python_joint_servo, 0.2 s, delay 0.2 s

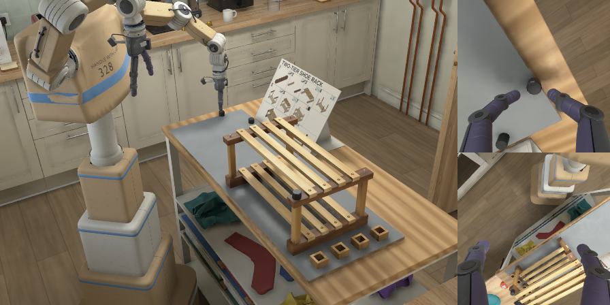R joints 144 28 -99 117 -84 50 87, 283 -199 527, 0 0 -100, 0 100 0, 126, tips 0 -74 146, 0 74 147. L joints 66 58 -111 58 -47 9 17, 331 556 65, 0 -1 -100, -18 98 -1, 40, tips 0 28 146, 0 -28 147. Torso joints 750. Base. Camera 867 -1554 1161, -20 82 -53, 98 21 -5
right.servo_j([2.518, 0.495, -1.735, 2.041, -1.460, 0.871, 1.527])
right.gripper.move(0.126)
right.move_thumb(0.000, -0.074, 0.146)
right.move_index(0.000, 0.074, 0.147)
left.servo_j([1.143, 1.008, -1.943, 1.016, -0.817, 0.163, 0.296])
left.gripper.move(0.040)
left.move_thumb(0.000, 0.028, 0.146)
left.move_index(0.000, -0.028, 0.147)
torso.move(0.750)
base.move(0.000, 0.000, 0.000)

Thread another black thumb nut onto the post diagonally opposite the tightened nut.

right.servo_j([2.518, 0.495, -1.734, 2.042, -1.460, 0.872, 1.528])
left.servo_j([1.038, 0.906, -1.947, 0.837, -0.734, 0.232, 0.280])
left.move_thumb(0.000, 0.029, 0.146)
left.move_index(0.000, -0.029, 0.147)
